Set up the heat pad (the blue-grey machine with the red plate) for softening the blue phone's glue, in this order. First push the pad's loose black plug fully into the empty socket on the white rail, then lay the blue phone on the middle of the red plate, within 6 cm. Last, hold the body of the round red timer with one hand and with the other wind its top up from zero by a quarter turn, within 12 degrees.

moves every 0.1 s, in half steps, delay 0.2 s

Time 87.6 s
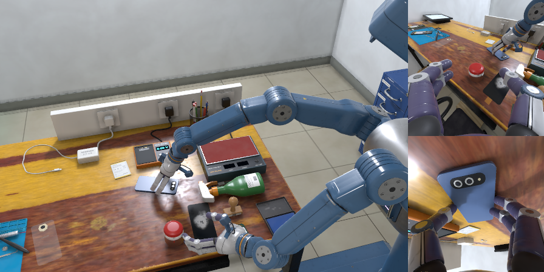C540 R459763497457590509468494405061t500457645i512540647m488531646e562679502 L496730423424531557560500580086t500552646i512449647m488449647e603656403

R530502503501538497500t500505500
R529502504501538497500t500504500i500491499m500503500
R529504506501538497500t500503500i500492499m500502500
R532504507501538497500t500502500m500502500
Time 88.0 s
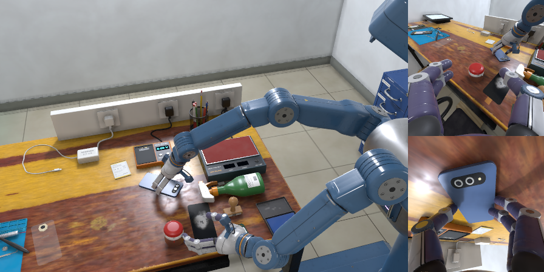C540 R462763497462590520444494417062t500457645i512540647m488531646e563679498 L496730423424531557560500580086t500552646i512449647m488449647e603656403

R535506508498538496500i500493500m500502500
R537506509498538496500t500506500i500492500m500499500
R538506511500536496500t500507500
R540508514500538496500
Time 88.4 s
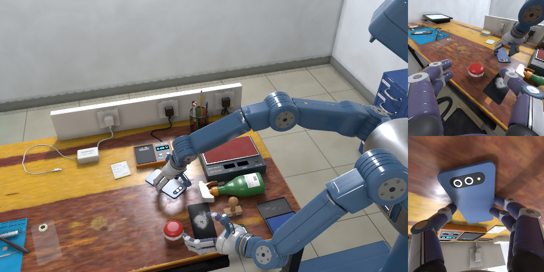C540 R466763498469591528424494435063t500456646i512540647m488533646e563680496 L496730423424531557560500580086t500552646i512449647m488449647e603656403

R543508515500538496500i500491499
R543508515500536496500
R543510515500532496500
R537510513500524496500
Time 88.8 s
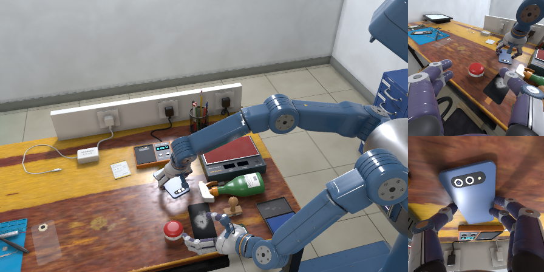C540 R471763500479592534410495458062t500457646i512540647m488532646e562682495 L496730423424531557560500580086t500552646i512449647m488449647e603656403

R533510513501516497500t500504500i500491499m500501500
R527510509t500503500i500492499
Rm500502500
Rm500501500
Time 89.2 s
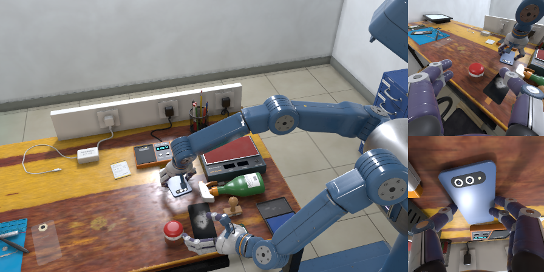C540 R473763501483592536405495469062t500457646i512541647m488532646e562682495 L496730423424531557560500580086t500552646i512449647m488449647e603656403

R520508506t500505500i500490500m500499500
hold
Ri500489499
R520508506501500497500
R523508507501506497500
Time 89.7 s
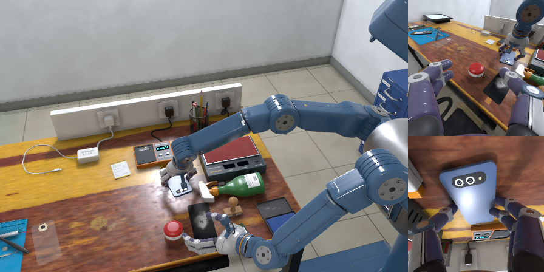C540 R473763501483592536405495469062t500457646i512541647m488532646e562682495 L496730423424531557560500580086t500552646i512449647m488449647e603656403

R527508509500510496500t500504499i500490499m500501500
R533508513500518496500t500503499i500491499
R539508517499528498500t500502500i500492500m500502500
R543508520499532498500i500493500
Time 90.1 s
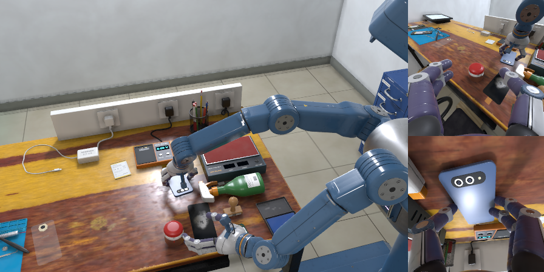C540 R475763502487592537403495477062t500456645i512540647m488532646e562682495 L496730423424531557560500580086t500552646i512449647m488449647e603656403

R543508520500530496500t500503500m500501500
R539508517500524496500t500507500i500491499m500498500
R533508513501516497500t500505500i500493500m500499500
R527508509501508497500t500501500i500498500
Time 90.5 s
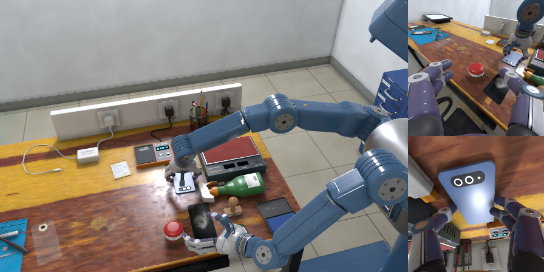C540 R479763505495592538400495497063t500456645i512540647m488533646e562682496 L496730423424531557560500580086t500552646i512449647m488449647e603656403

Rt500498500i500501500m500502500
Rt500496500i500503500m500504500
Rt500494500i500505500m500507500
Rt500491500i500510500m500516500
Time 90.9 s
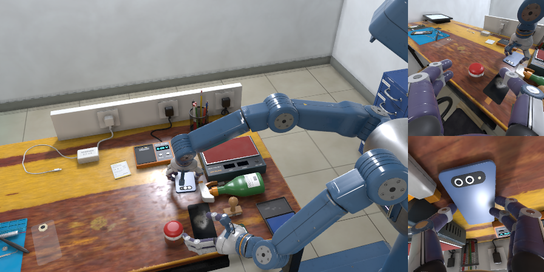C540 R480763505496592538400495501066t500455646i512542647m488534646e562682497 L496730423424531557560500580086t500552646i512449647m488449647e603656403

Rt500496500i500511500
Ri500509499
Ri500506499m500504500
hold
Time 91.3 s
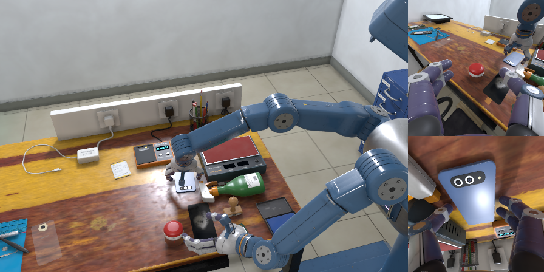C540 R480763505496592538400495501084t500448646i512552647m488548646e562682497 L496730423424531557560500580086t500552646i512449647m488449647e603656403

Ri500501500
Ri500499500
Ri500497501
hold
Rt500498500i500495501
R515504504t500501500i500497501m500499500
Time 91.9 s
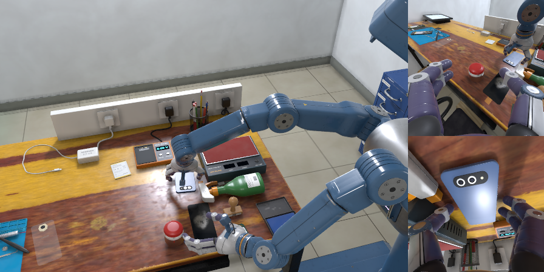C540 R481763505497592538400496501085t500449645i512554646m488550647e562682497 L496730423424531557560500580086t500552646i512449647m488449647e603656403

R515496504t500505500i500495500m500496500
R515486504499498498500t500510500i500492500m500492500
R515476504499494498500t500498500i500498500m500501500
R515470504498488496500m500504500
R511476504497478495500
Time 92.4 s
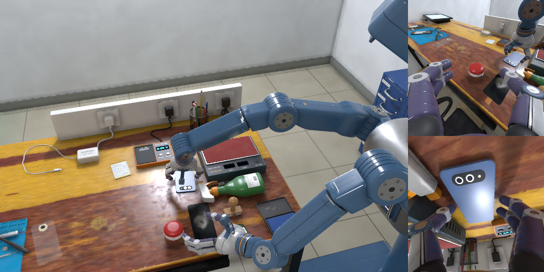C540 R480760505496593537400496499074t500455646i512548647m488545647e563680497 L496730423424531557560500580086t500552646i512449647m488449647e603656403

R506484504496470491500t500493500i500505500m500507500
R504490505496466491500t500483500i500517500m500517500
R506494504494464492500t500482500i500519500m500519500
R506494504494464492500t500486500
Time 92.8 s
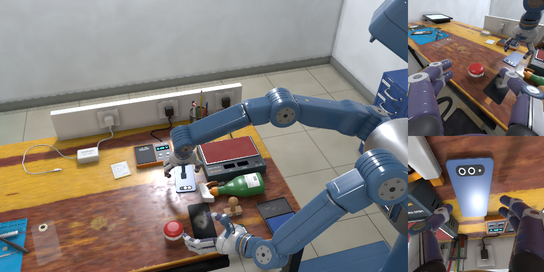C540 R478756505493594534402500480096t500443646i512556647m488556647e563678498 L496730423424531557560500580086t500552646i512449647m488449647e603656403

R506492504492464493500
R509492505492464493500t500498500
R510492506492464493500
R510494506492462493500
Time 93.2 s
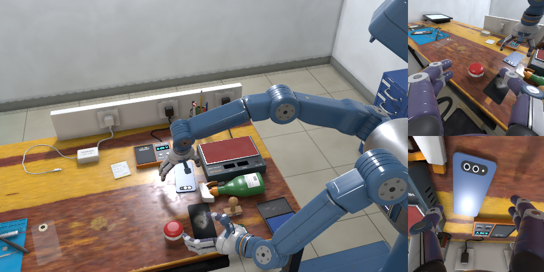C540 R476754505490596526411503455123t500429646i512570647m488570647e564675501 L496730423424531557560500580086t500552646i512449647m488449647e603656403

R512494506494464492500
R513496505495464494500
R513496505495464494500
R514498507492464493500
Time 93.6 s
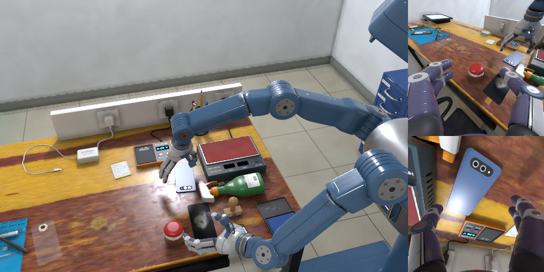C540 R476753505489598519427505432123t500429646i512570647m488570647e564674504 L496730423424531557560500580086t500552646i512449647m488449647e603656403

R514500507494464492500
R516502506495464494500
R519502507495464494500
R519502507495464494500
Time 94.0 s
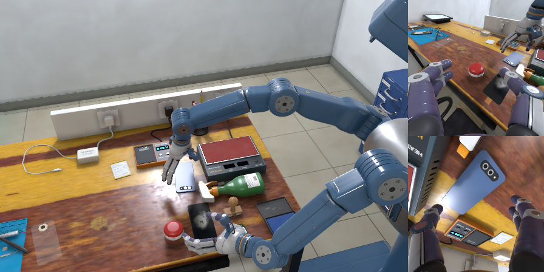C540 R476753506490599511447504415123t500429646i512570647m488570647e564673506 L496730423424531557560500580086t500552646i512449647m488449647e603656403

R519504507497464493500
R519506507496462491500
R521506508496462491500
R523508507495464494500
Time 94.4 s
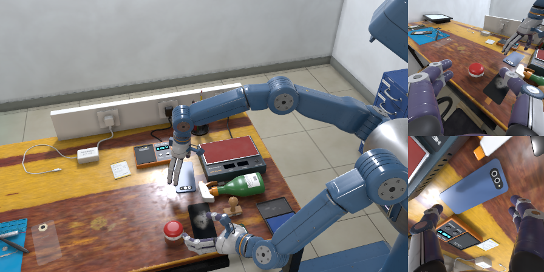C540 R477754506493600505473503404123t500429646i512570647m488570647e564674509 L496730423424531557560500580086t500552646i512449647m488449647e603656403

R523508507495466494500
R523508507495466494500
R523510507497468495500
R522508505497476495500
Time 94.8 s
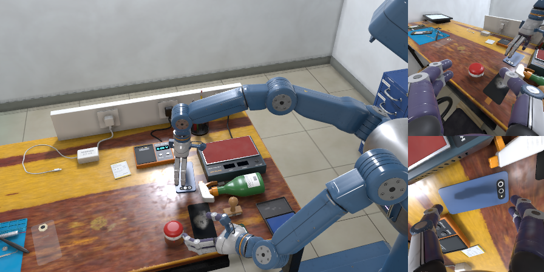C540 R479755507497600500499500400123t500429646i512570647m488570647e563676511 L496730423424531557560500580086t500552646i512449647m488449647e603656403

R520506504498486496500
R517502503499494498500
R517502503500498500500
hold
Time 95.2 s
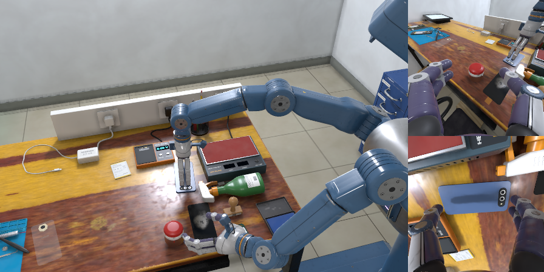C540 R480757507499600499512499401123t500429646i512570647m488570647e563677511 L496730423424531557560500580086t500552646i512449647m488449647e603656403

hold
hold
Rt500495498i500505498m500505498
Rt500484492i500516493m500516493
Rt500475485i500526487m500526487
